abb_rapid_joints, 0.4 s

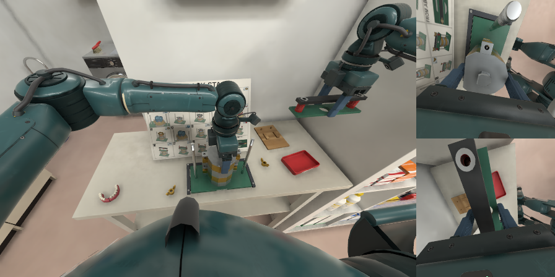R joints 120 69 -109 91 -80 99 -68, 447 -426 245, 0 -1 -100, -100 1 0, 52. L joints 94 0 -96 91 94 -84 -1, 379 -89 130, 0 0 -100, -100 2 0, 85. Torso joints 421. Base. Head -7 46. Camera 110 -11 500, 69 -9 -72, -12 -99 0
T_ROB_R: MoveAbsJ [119.6,69.3,-108.6,91.5,-80.3,99.2,-67.9], vmax, fine, tool0;
T_ROB_R: g_MoveTo 51.7;
T_ROB_L: MoveAbsJ [94.1,0.3,-95.7,90.9,94.1,-84.2,-1.1], vmax, fine, tool0;
T_ROB_L: g_MoveTo 85.0;
Set_torso [421.1];
Set_base [0.0,0.0,0.0];
Set_head [-7.1,45.7];

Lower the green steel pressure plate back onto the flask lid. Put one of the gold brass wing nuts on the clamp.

T_ROB_R: MoveAbsJ [119.9,69.2,-108.4,91.7,-80.1,99.6,-67.6], vmax, fine, tool0;
T_ROB_R: g_MoveTo 39.6;
T_ROB_L: MoveAbsJ [99.9,2.0,-91.4,92.3,99.8,-88.9,1.2], vmax, fine, tool0;
T_ROB_L: g_MoveTo 96.8;
Set_torso [422.4];
Set_base [-0.2,0.0,0.0];
Set_head [-6.9,45.6];
